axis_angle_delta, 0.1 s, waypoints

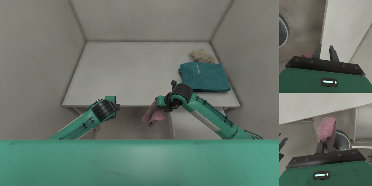R 416 -109 1026, 17 30 -94, 2 -95 -30, 12. L 437 145 1011, 53 0 -85, 85 0 53, 28. Base. Head 0 57. Camera 124 0 1638, 54 0 -84, 0 -100 0

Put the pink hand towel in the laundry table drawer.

right position: -0.3 -0.6 -2.1; rotation: 0.92 0.37 -0.13 1.3; gripper: 0.7
left position: -0.1 0.0 0.0
base: -0.1 0.0 0.0
head: -0.1 0.0
